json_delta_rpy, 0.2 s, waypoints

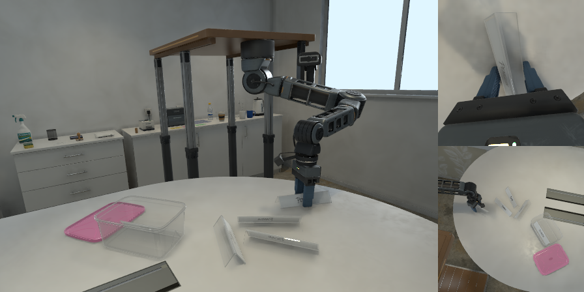R 749 -163 13, -2 -4 -100, -94 35 0, 48. Camera 1331 -799 408, -84 48 -24, 50 86 -4

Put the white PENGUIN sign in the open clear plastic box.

{"arm": {"position": {"x": -1.7, "y": 0.2, "z": -3.5}, "rotation": {"roll": 0.0, "pitch": 0.8, "yaw": 0.0}, "grip": 0.40}}
